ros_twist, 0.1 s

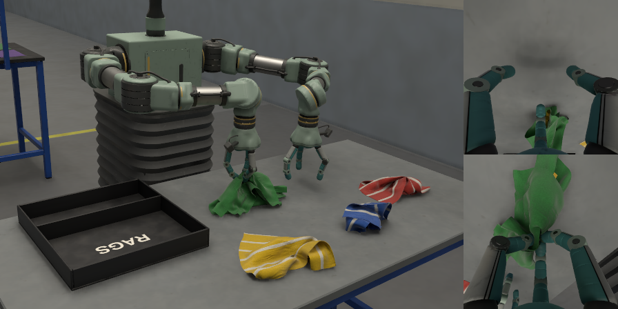R 528 -1 73, 0 0 -100, -100 6 0, 3, tips 0 -13 143, 11 2 143, -4 2 142. L 544 219 49, -1 -2 -100, 88 47 -2, 91, tips 0 54 147, 46 -27 147, -46 -27 147. Base. Camera 1646 -884 655, -75 57 -34, 59 81 4

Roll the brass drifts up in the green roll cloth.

right_twist: {linear: {x: 0.000, y: 0.000, z: 0.000}, angular: {x: 0.00, y: 0.00, z: 0.00}}
right_gripper: {position: 0.011}
right_thumb: {thumb_x: 0.000, thumb_y: 0.000, thumb_z: 0.000}
right_index: {index_x: 0.000, index_y: 0.000, index_z: 0.000}
right_middle: {middle_x: 0.000, middle_y: 0.000, middle_z: 0.000}
left_twist: {linear: {x: 0.000, y: -0.049, z: 0.001}, angular: {x: -0.56, y: 0.02, z: 0.00}}
left_gripper: {position: 0.098}
left_thumb: {thumb_x: 0.000, thumb_y: 0.020, thumb_z: 0.000}
left_index: {index_x: 0.018, index_y: -0.006, index_z: 0.000}
left_middle: {middle_x: -0.018, middle_y: -0.006, middle_z: 0.000}
cmd_vel: {linear: {x: 0.000, y: 0.000}, angular: {z: 0.00}}
